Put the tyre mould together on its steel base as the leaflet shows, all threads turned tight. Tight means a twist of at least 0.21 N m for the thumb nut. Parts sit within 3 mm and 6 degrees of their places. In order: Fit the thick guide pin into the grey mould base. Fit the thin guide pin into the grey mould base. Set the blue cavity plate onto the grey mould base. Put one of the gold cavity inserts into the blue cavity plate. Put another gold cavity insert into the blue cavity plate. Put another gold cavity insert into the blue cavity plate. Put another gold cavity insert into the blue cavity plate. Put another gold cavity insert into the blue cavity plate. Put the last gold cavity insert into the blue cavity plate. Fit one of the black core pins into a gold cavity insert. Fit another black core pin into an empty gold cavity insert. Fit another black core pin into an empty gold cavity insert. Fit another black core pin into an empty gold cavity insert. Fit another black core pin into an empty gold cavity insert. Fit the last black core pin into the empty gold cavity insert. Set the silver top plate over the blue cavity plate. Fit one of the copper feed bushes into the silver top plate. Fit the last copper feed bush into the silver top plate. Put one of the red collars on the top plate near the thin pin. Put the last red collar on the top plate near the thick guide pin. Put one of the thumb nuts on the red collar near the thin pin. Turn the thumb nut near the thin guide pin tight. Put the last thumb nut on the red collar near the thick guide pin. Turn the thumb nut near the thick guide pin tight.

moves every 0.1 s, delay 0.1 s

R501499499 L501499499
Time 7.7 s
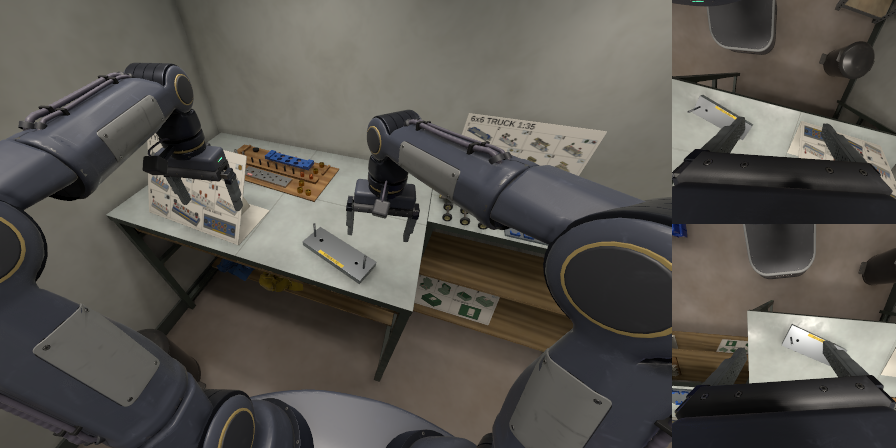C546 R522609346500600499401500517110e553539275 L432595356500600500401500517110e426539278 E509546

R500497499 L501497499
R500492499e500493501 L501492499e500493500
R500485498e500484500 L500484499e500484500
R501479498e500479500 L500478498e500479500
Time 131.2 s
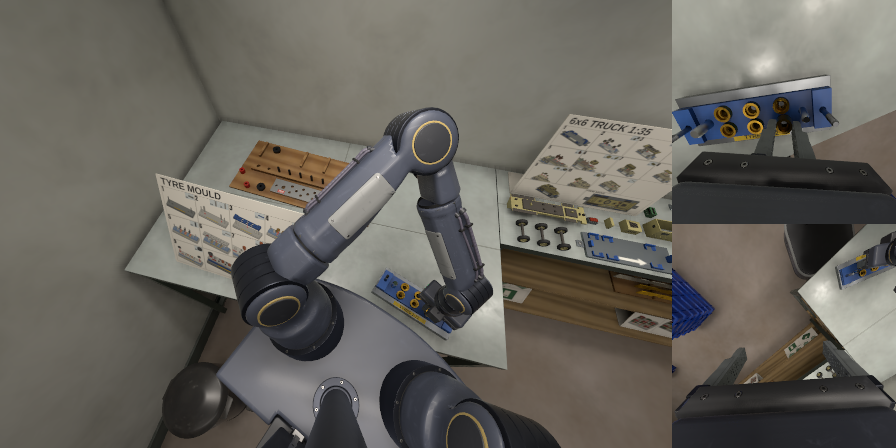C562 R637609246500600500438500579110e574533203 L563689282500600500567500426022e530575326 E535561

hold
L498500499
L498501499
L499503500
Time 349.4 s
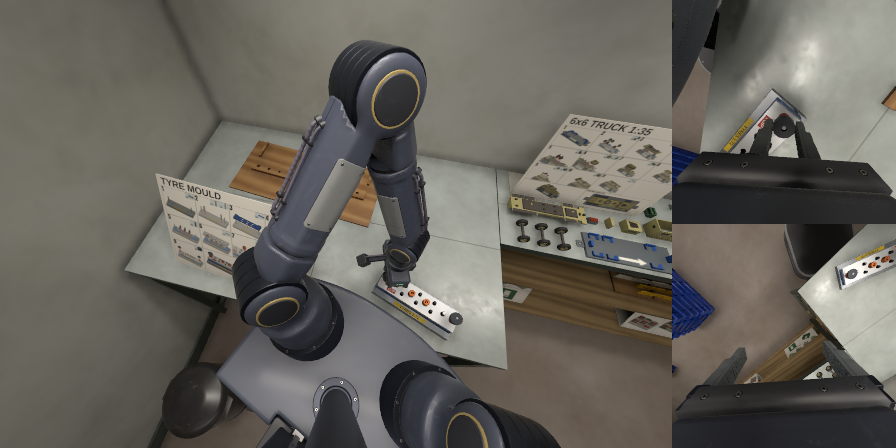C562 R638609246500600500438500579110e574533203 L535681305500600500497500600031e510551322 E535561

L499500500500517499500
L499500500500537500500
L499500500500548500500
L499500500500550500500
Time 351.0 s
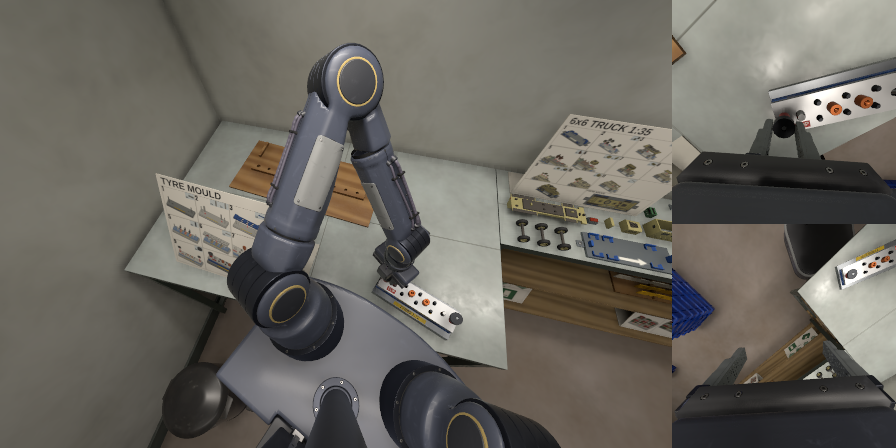C562 R638609246500600500438500579110e574533203 L535682305500600500552500415031e501562340 E535561

L500500500500551500500
L500500500500549500500
L500500500500533499500
L500500500500514499500
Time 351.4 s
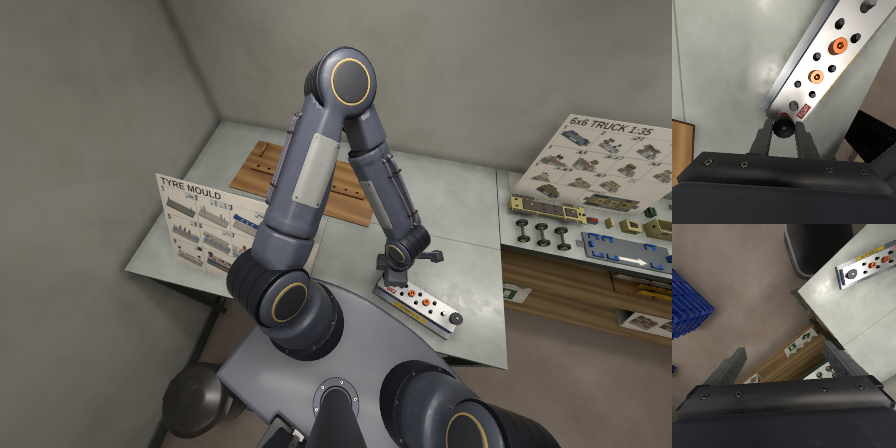C562 R638609246500600500438500579110e574533203 L535681305500600500484500401031e499565344 E535561

L500500500500503500500
hold
hold
L499500500500500500500
hold
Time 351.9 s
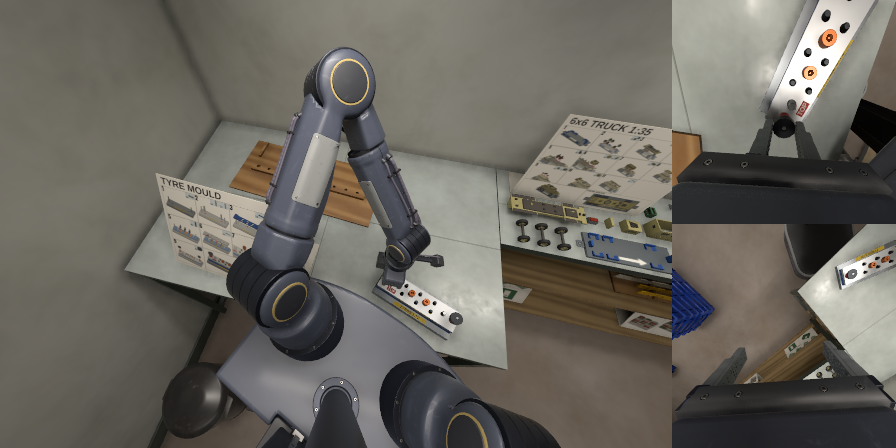C562 R638609246500600500438500579110e575533203 L535681305500600500477500403031e499565344 E535561

hold
hold
L499500500500499500510
L499500500500499500508
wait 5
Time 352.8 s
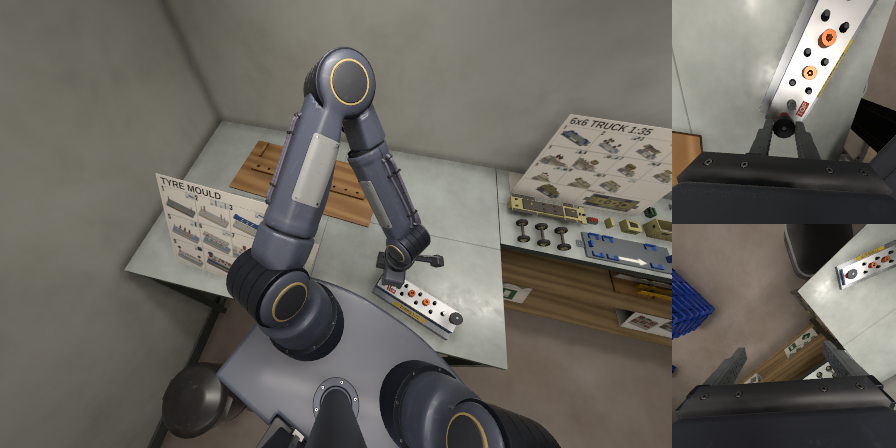C562 R638609246500600500438500579110e574533203 L535681305500600500477500403032e499565344 E535561

hold
hold
L499499499500485499500
L499499499500463499500
L499500499500450500500
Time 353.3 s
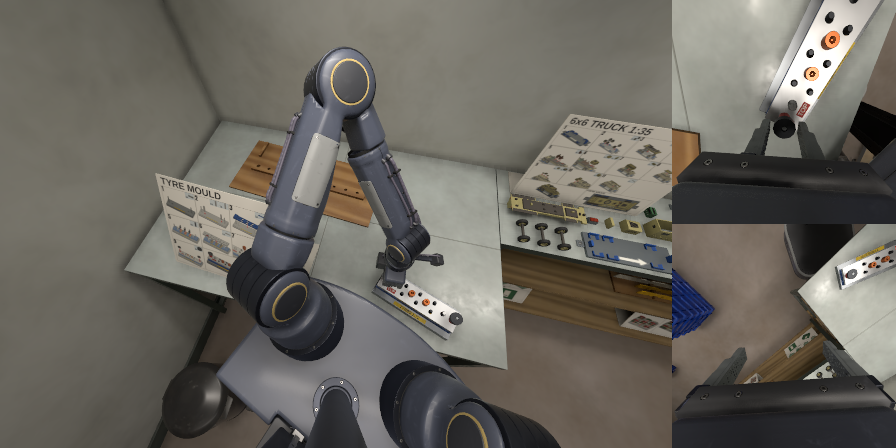C562 R638609246500600500438500579110e574533202 L535681305500600500486500401039e499565344 E535561

L500500499500445500500
L500499500500446500500
L499499500500445500500
L499500500500445500500e504494492
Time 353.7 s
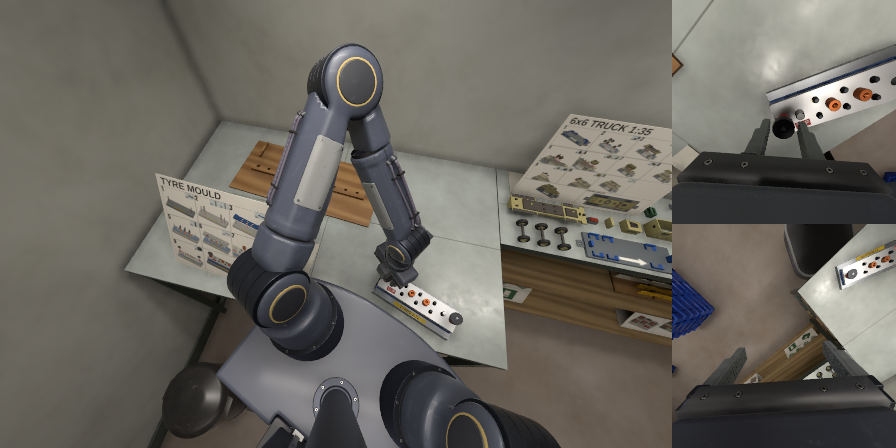C562 R638609246500600500438500579110e574533203 L535682305500600500559500420039e501562340 E535561

L499500500500444500500
L499499499500445500500
L499499499500446500500
L498500500500445500500
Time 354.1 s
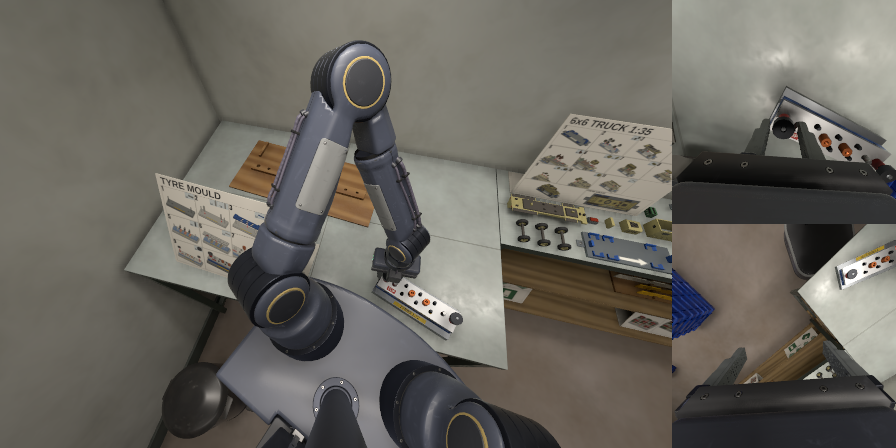C562 R638609246500600500438500579110e574533202 L535681305500600500599500489039e503558336 E535561

L499500500500445500500
L499499499500446500500e507493488
L499499500500445500500
L499500500500446500500
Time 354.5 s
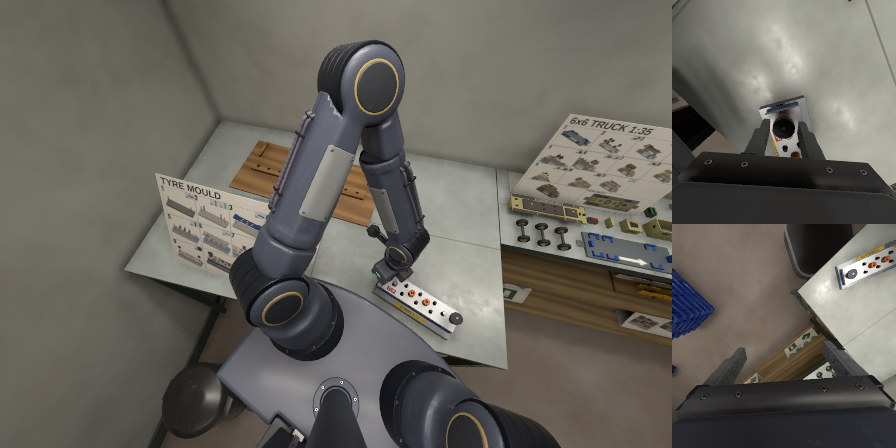C562 R638609246500600500438500579110e574533203 L535682305500600500575500566039e506554330 E535561

L499500500500445500500
L499499499500445500500
L499499499500446500500
L498500500500446500500
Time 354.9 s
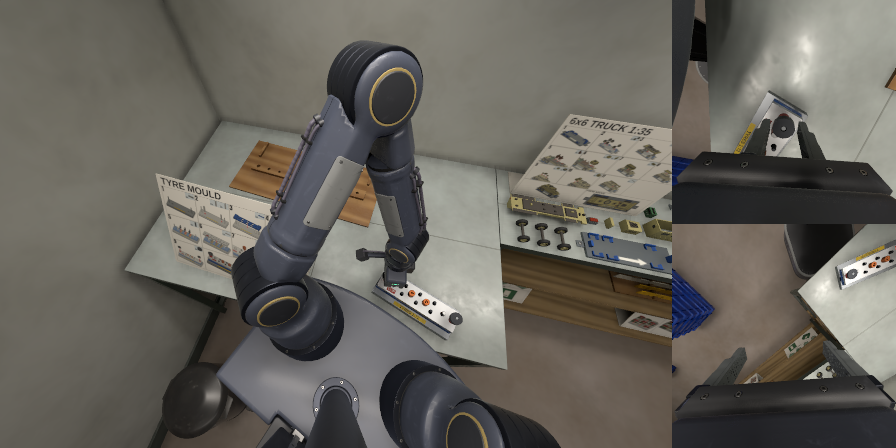C562 R638609246500600500438500579110e574533203 L535682305500600500503500600039e510551322 E535561

L499500500500446500500
L499499499500445500500
L499499500500447500500
L498500500500460500500
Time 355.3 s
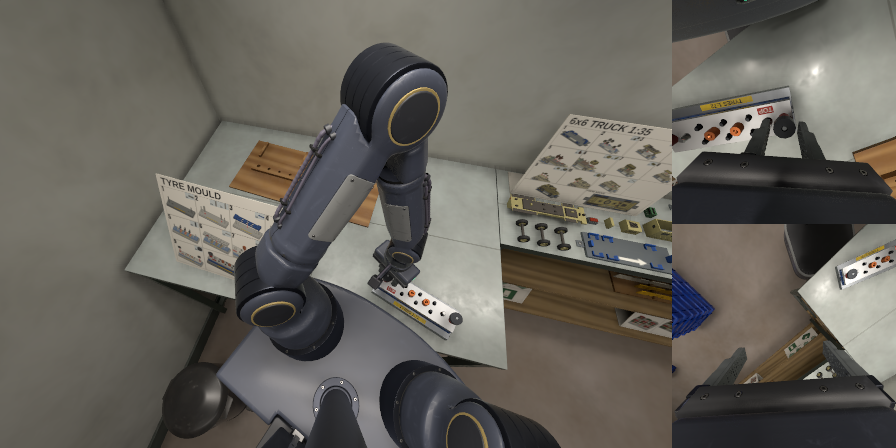C562 R638609246500600500438500579110e574533203 L535682305500600500429500570039e514548313 E535561

L499500500500482500500
hold
hold
L498499500500500500461
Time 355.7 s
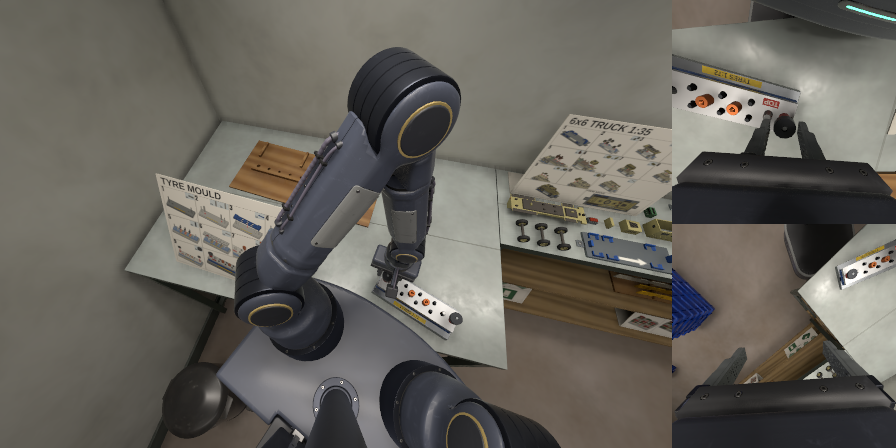C562 R638609246500600500438500579110e574533203 L535682305500600500408500540039e515548310 E535561

hold
hold
L499500499
hold
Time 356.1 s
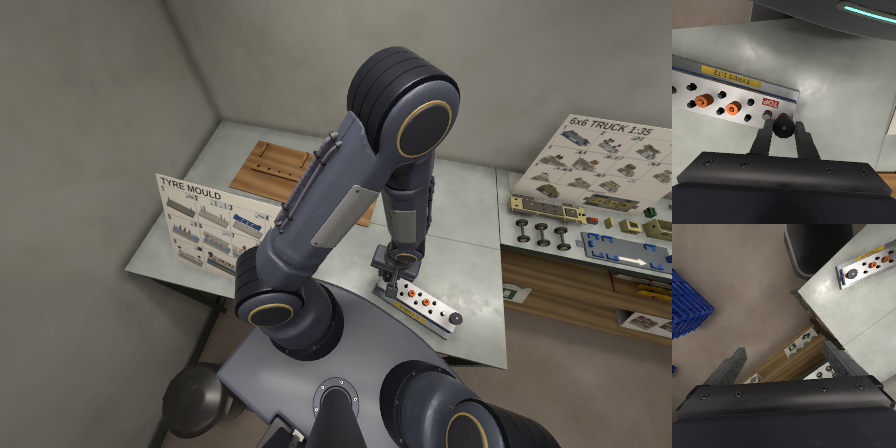C562 R638609246500600500438500579110e574533203 L535682305500600500408500540030e515547310 E535561

L499500499500514499500
L499500499500534500500e494503515
L499500499500546500500
L499500499500550500500
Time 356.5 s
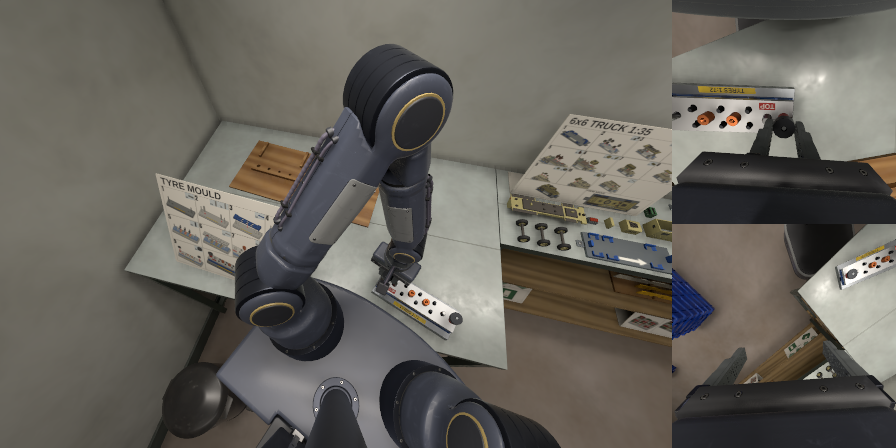C562 R638609246500600500438500579110e574533203 L535681305500600500426500567030e514548312 E535561

L499500499500551500500
L499500500499550500500
L499500500500550500500
L499500500500550500500
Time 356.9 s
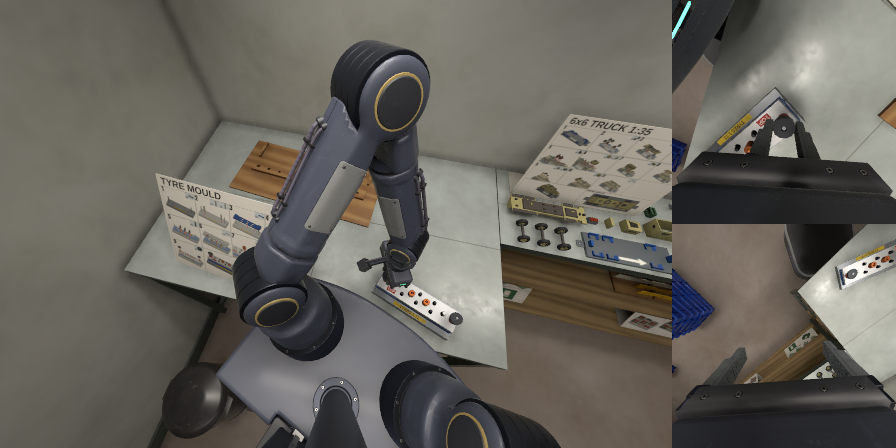C562 R638609246500600500438500579110e574533203 L535681305500600500492500600030e510550320 E535561

L499500500500551500500
L499500500500551500500
L499500500500549500500
L499500500500550500500
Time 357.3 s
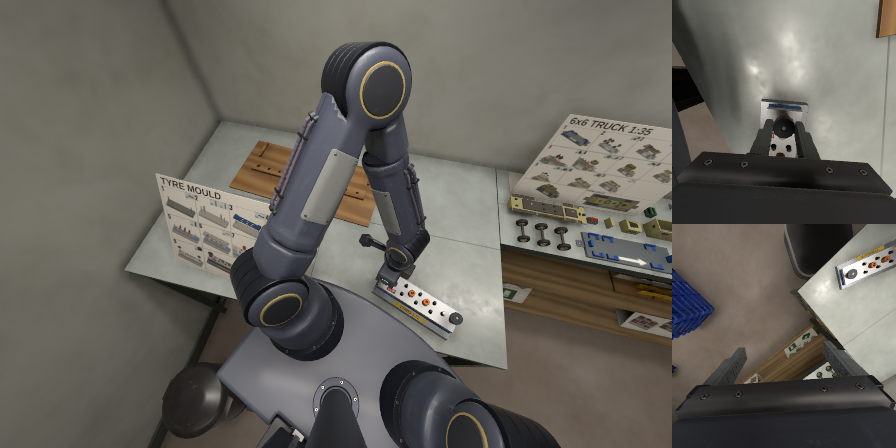C562 R638609246500600500438500579110e574533203 L535682305500600500563500578030e507553328 E535561

L499500500500551500500
L499500500500551500500
L499500500500551500500
L499500500500550500500
